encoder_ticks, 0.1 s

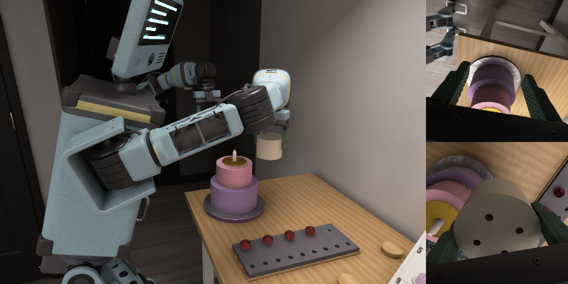R joints 128 11 -99 71 110 -92 18, 535 -41 1136, 0 0 -100, 66 -75 0, 89. L joints 130 64 -90 114 113 -96 -36, 403 287 1156, 0 -16 -99, 100 0 0, 70. Torso joints 473. Base. Camera 72 -913 1478, 27 91 -33, 96 -29 -1
3500,2175,922,2856,3302,1001,2247,89,3525,2772,1020,3344,3334,951,1633,70,473,0,0,2048

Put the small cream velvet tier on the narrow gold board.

3535,2157,939,2919,3332,1000,2343,87,3527,2773,1022,3345,3335,949,1634,70,472,0,0,2048
